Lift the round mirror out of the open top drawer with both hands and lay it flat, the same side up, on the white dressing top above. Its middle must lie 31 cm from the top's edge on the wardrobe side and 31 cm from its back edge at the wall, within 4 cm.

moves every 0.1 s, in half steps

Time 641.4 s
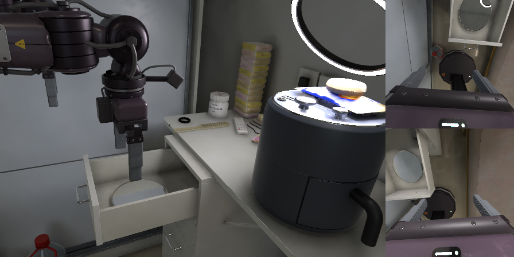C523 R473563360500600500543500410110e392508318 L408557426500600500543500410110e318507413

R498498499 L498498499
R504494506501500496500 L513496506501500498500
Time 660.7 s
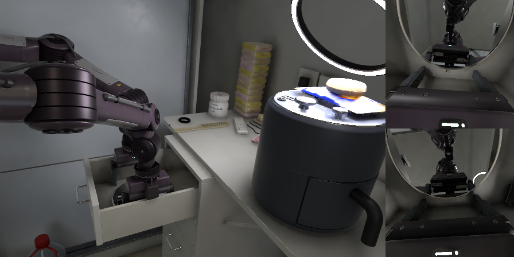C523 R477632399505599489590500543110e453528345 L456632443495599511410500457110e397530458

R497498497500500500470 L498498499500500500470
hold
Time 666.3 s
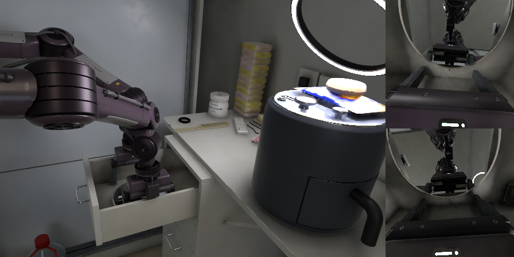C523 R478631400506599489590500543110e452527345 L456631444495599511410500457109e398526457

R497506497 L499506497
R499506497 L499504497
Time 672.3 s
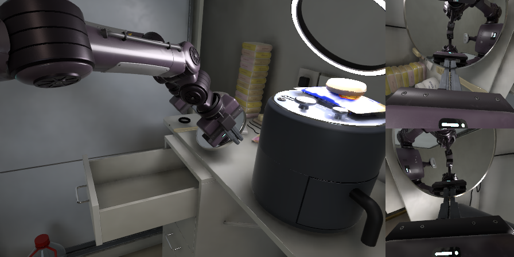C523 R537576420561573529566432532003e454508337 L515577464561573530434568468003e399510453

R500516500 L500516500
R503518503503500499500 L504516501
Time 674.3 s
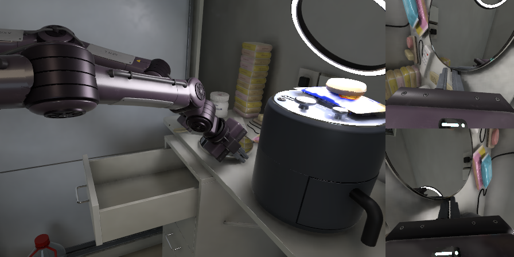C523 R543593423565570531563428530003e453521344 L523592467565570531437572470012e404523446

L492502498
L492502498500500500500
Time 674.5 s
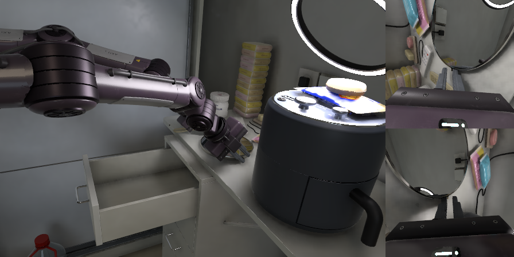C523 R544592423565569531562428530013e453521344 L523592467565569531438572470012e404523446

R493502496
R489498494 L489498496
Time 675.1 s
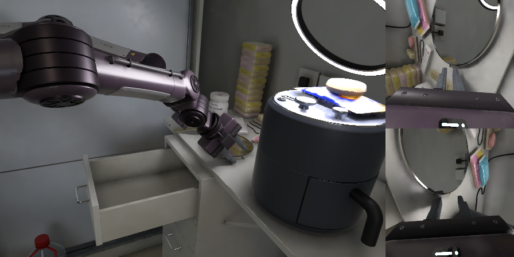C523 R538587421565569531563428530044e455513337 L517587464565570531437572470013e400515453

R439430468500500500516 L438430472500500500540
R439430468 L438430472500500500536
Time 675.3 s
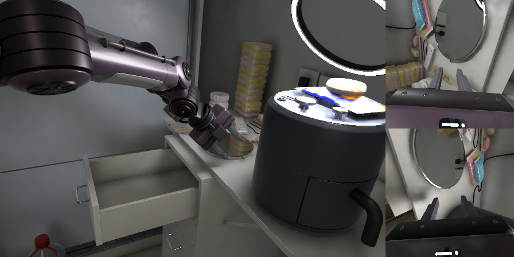C523 R531580417565569532562428530059e456507330 L510580461565569531437572470039e395509459

R444436471 L443438473
R457452478e494466473 L456452481
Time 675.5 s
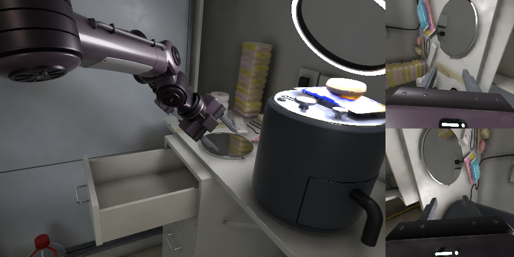C523 R525573414565569532562428530060e456502324 L504573458565569531438572470060e391504463

R471468484 L470468488
R486484491 L485484495
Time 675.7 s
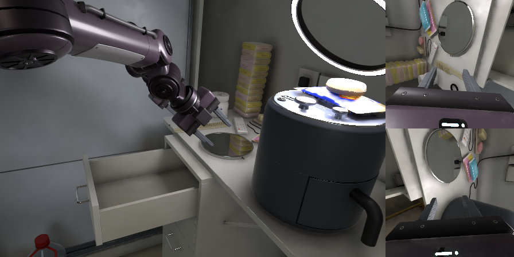C523 R521569412565569532562428530060e455499321 L500569456565569531437572470060e388502465

hold
hold
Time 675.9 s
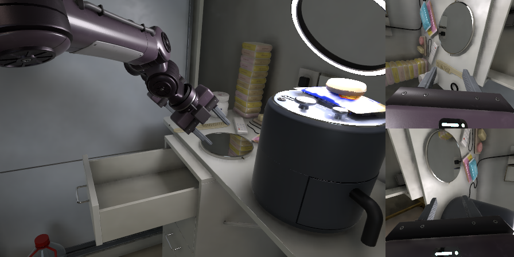C523 R521568412565569532563428530060e455498321 L500568456565569531437572470060e388501465

hold
hold
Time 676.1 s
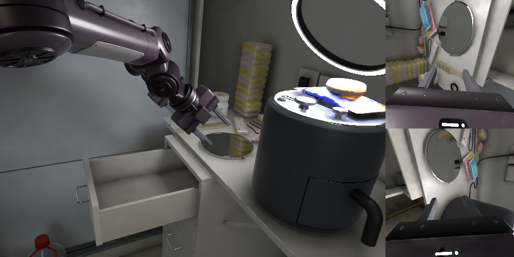C523 R521569412565570531563428530060e455498321 L500568456565570531437572470060e388501465

hold
hold
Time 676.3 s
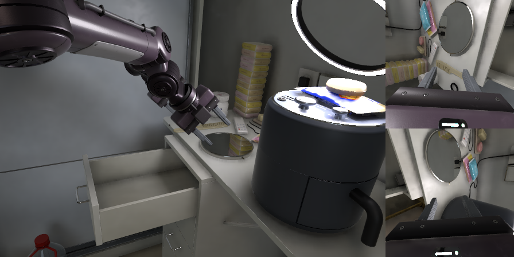C523 R521568412565570531563428530060e455498321 L500568456565570531437572470060e388501465

hold
hold
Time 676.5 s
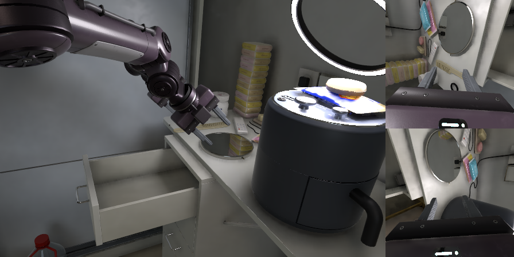C523 R521568412565570531563428530060e455498321 L500568456565570531437572470060e388501465

R498498499
hold
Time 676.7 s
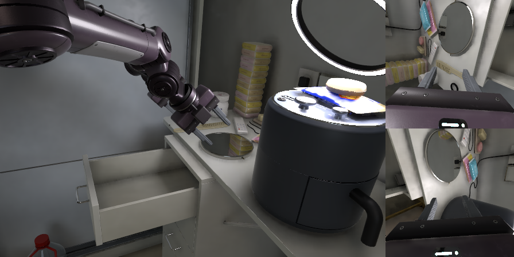C523 R521568412565570531563428530060e455498321 L500568456565570531437572470060e388501465

done
